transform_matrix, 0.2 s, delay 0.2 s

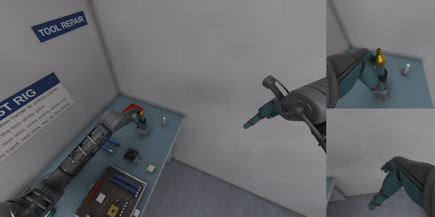R 638 -38 1162, -1 29 -96, 96 -26 -9, 96, tips 15 -12 123, 21 106 124, 4 106 125, -13 107 122. L 516 407 920, 35 -34 -87, -68 -73 1, 32, tips 15 -14 124, 15 -80 126, 6 -44 68, -10 -41 60. Base. Camera 223 47 1527, 53 40 -75, 60 -80 0
right matrix: 0.280 0.960 -0.012 0.638 0.919 -0.265 0.292 -0.038 0.277 -0.093 -0.956 1.162; gripper: 0.096; thumb: 0.015 -0.012 0.123; index: 0.021 0.106 0.124; middle: 0.004 0.106 0.125; ring: -0.013 0.107 0.122
left matrix: 0.643 -0.681 0.352 0.516 -0.589 -0.732 -0.342 0.407 0.490 0.012 -0.872 0.920; gripper: 0.032; thumb: 0.015 -0.014 0.124; index: 0.015 -0.080 0.126; middle: 0.006 -0.044 0.068; ring: -0.010 -0.041 0.060
base: 0.000 0.000 0.000

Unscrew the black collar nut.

left matrix: 0.063 -0.998 0.024 0.517 -0.863 -0.066 -0.501 0.409 0.502 0.011 -0.865 0.921; gripper: 0.033; thumb: 0.015 -0.013 0.124; index: 0.015 -0.079 0.126; middle: 0.006 -0.044 0.073; ring: -0.010 -0.040 0.066
